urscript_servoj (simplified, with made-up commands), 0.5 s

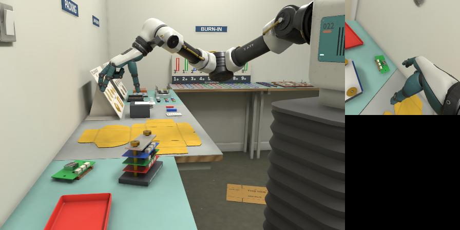R joints 13 63 115 47 -76 25, 487 -457 1054, 9 -9 -99, 99 -7 10, 96, tips 15 -12 123, 23 106 124, 6 106 125, -10 40 66, -22 39 60. Torso joints 364. Base. Camera 757 500 1190, -42 -88 -22, -90 43 0
servoj([0.2340, 1.1030, 2.0077, 0.8252, -1.3183, 0.4332])
rq_move(0)
set_thumb([0.015, -0.012, 0.123])
set_index([0.023, 0.106, 0.124])
set_middle([0.006, 0.106, 0.125])
set_ring([-0.010, 0.040, 0.066])
set_little([-0.022, 0.039, 0.060])
set_torso([0.364])
set_base([0.000, 0.000, 0.0000])

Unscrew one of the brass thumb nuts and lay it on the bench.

servoj([-0.0815, 1.3653, 2.1977, 0.9113, -1.0531, 0.6569])
set_ring([-0.010, 0.040, 0.067])
set_little([-0.021, 0.040, 0.061])
set_base([0.000, 0.000, 0.0003])
